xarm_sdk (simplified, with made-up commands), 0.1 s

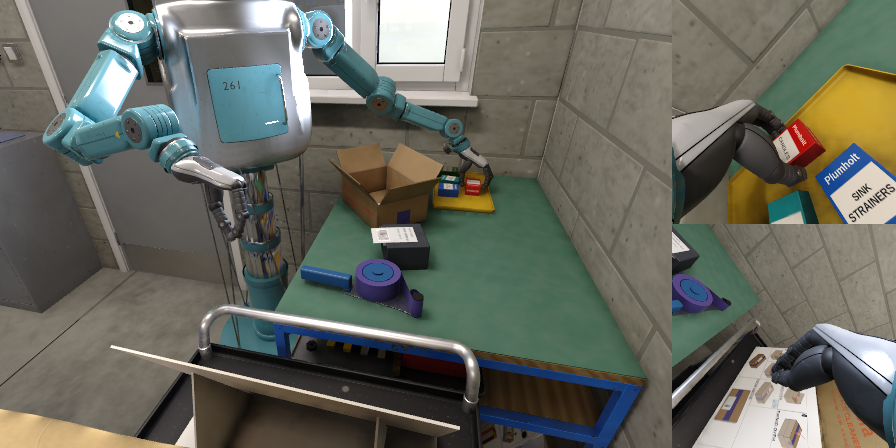R 584 -182 1092, 35 -3 -94, 66 71 22, 0, tips 15 41 124, 22 51 125, 5 50 125. L 263 749 852, 0 0 -100, -72 -69 0, 58, tips 15 -10 125, 21 -83 126, 4 -84 125. Base. Camera 1150 -269 1409, -78 39 -49, 46 89 -3
right.set_servo_cartesian([584.3, -181.8, 1091.9, 166.7, 15.4, 133.5])
right.set_gripper_position(0)
right.move_thumb(14.7, 40.6, 124.4)
right.move_index(21.6, 50.6, 125.5)
right.move_middle(4.5, 49.7, 125.2)
left.set_servo_cartesian([262.8, 749.0, 851.9, -180.0, -0.4, -46.0])
left.set_gripper_position(517)
left.move_thumb(15.4, -10.2, 124.7)
left.move_index(21.0, -83.5, 125.7)
left.move_middle(4.4, -83.7, 125.4)
base.move(0.0, 0.0, 0.0)

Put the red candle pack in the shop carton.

right.set_servo_cartesian([584.2, -181.8, 1091.9, 166.6, 15.4, 133.5])
right.move_thumb(15.5, 43.4, 123.8)
right.move_index(21.2, 47.9, 124.5)
right.move_middle(4.6, 49.3, 124.6)
left.set_servo_cartesian([262.5, 749.4, 851.1, -179.9, -0.3, -46.0])
left.set_gripper_position(510)
left.move_thumb(15.4, -11.0, 124.7)
left.move_index(21.1, -82.8, 125.7)
left.move_middle(4.4, -82.1, 125.4)
base.move(0.1, 0.0, 0.0)
